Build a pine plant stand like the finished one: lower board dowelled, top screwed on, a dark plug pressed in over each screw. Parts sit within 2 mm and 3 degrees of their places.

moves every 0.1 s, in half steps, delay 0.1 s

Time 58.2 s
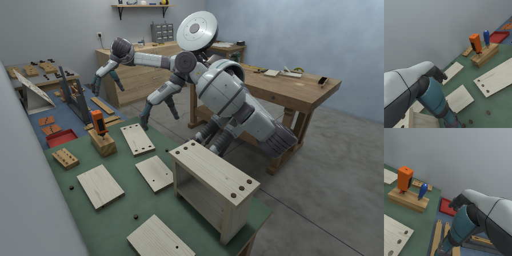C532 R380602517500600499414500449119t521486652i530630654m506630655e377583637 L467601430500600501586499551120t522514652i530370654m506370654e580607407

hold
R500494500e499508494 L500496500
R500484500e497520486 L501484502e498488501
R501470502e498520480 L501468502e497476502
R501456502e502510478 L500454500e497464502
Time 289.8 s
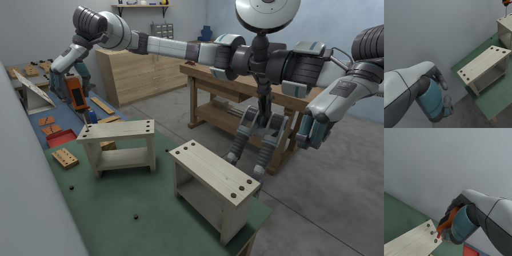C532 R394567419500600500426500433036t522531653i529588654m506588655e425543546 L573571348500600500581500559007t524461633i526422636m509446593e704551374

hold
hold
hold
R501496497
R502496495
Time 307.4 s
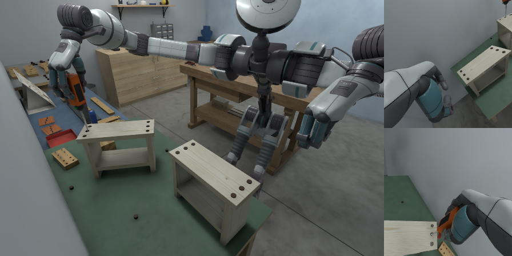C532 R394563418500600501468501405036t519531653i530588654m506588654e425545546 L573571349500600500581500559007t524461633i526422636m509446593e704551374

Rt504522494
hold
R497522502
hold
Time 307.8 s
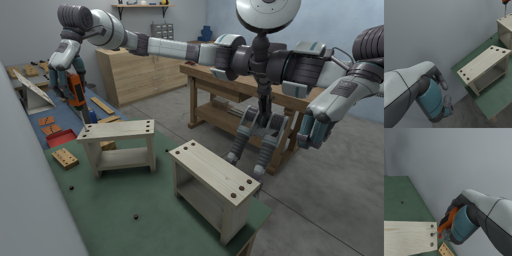C532 R394563418500600501468501405036t520531653i530587654m506588654e425546546 L573571348500600500581500559007t524461633i526422636m509446593e704551374

hold
hold
R496518500
hold
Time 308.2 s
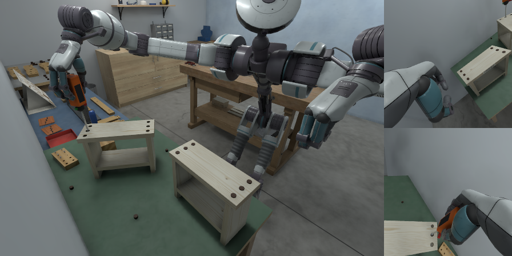C532 R394564418500600501468501405036t520531653i530587654m506588654e425546546 L573571348500600500581500559007t524461633i526422636m509446593e704551374

hold
R497520499
hold
hold
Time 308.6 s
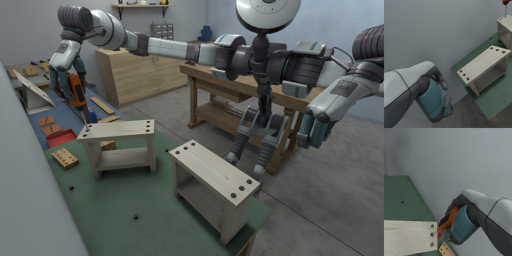C532 R394564418500600501468501405036t520531653i530587654m506588654e425546546 L573571349500600500581500559007t524461633i526422636m509446593e704551374

R496522500
hold
hold
hold
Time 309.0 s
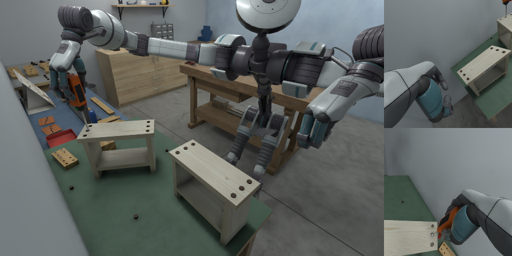C532 R394564418500600501468501405036t520531653i530587654m506588654e425546546 L573571349500600500581500559007t524461633i526422636m509446593e704551374

hold
hold
hold
hold
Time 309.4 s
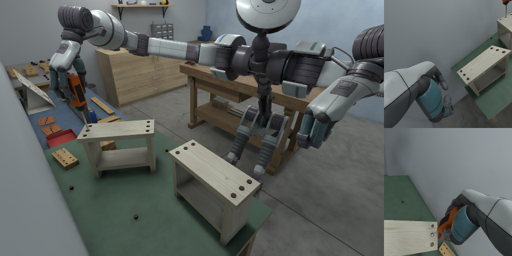C532 R394564418500600501468501405036t520531653i530587654m506588654e425546546 L573571349500600500581500559007t524461633i526422636m509446593e704551374

hold
hold
hold
R495522498
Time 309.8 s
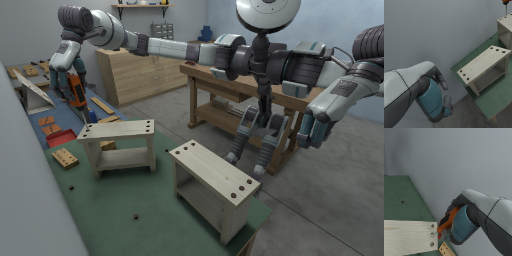C532 R394564418500600501468501405036t520531653i530587654m506588654e425546546 L573571349500600500581500559007t524461633i526422636m509446593e704551374

hold
R496524500
hold
hold
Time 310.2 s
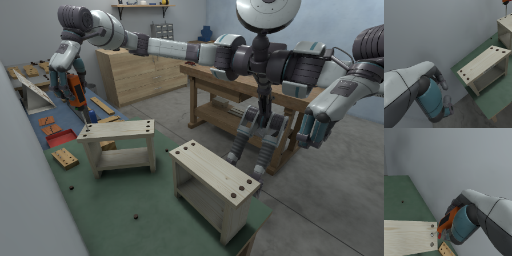C532 R394564418500600501468501405036t520531653i530587654m506588654e425546546 L574571349500600500581500559007t524461633i526422636m509446593e704551374

R495526498
hold
hold
hold
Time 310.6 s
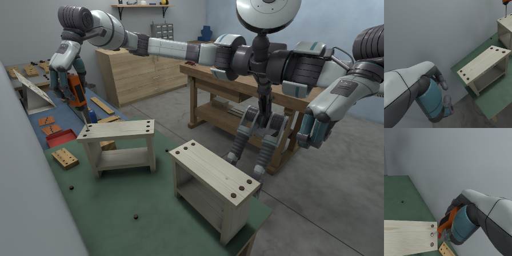C532 R394564418500600501468501405036t520531652i530587654m506588654e425546546 L574571349500600500581500559007t524461633i526422636m509446593e704551374

R496526500
hold
hold
hold
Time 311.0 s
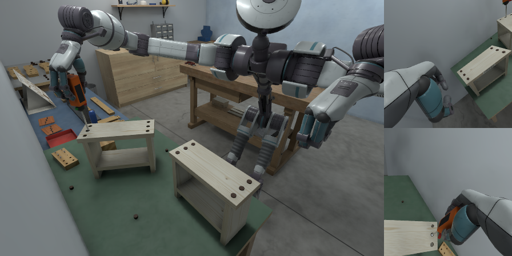C532 R394564418500600501468501405036t520531652i530587654m506588654e425546546 L574571349500600500581500559007t524461633i526422636m509446593e704551374

hold
hold
hold
hold
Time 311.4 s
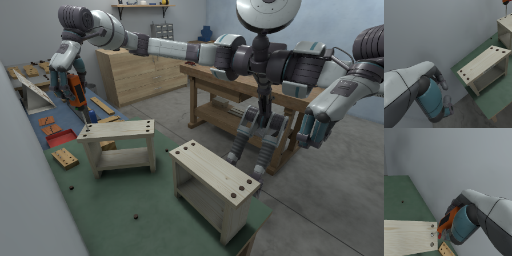C532 R394564418500600501468501405036t520531652i530587654m506588654e425546546 L574571349500600500581500559007t524461633i526422636m509446593e704551374

R495522498
R495518498
R495514498
R497508499
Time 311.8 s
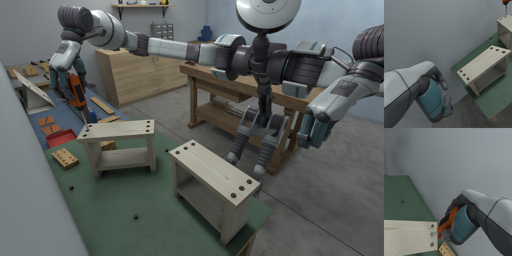C532 R394564418500600501468501405036t520531652i530587654m506588654e425546546 L573571349500600500581500559007t524461633i526422636m509446593e704551374

R497504499
R498500501
R498496501
R500494500
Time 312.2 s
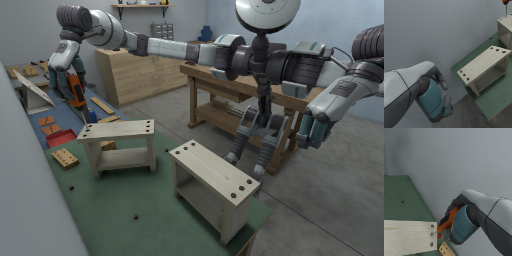C532 R393564418501600502468502405036t521531653i530588654m506588654e425546546 L573571348500600500581500559007t524461633i526422636m509446593e704551374

R500494500
hold
hold
hold
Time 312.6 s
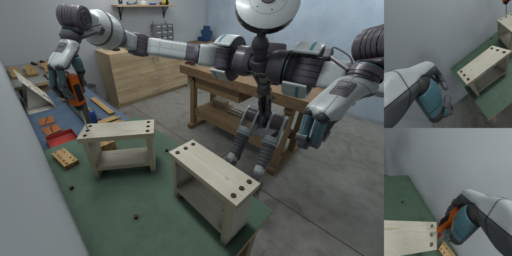C532 R393563418501600502468502405036t521531653i530588654m506588654e425546546 L573571348500600500581500559007t524461633i526422636m509446593e704551374

R500498500
hold
hold
hold
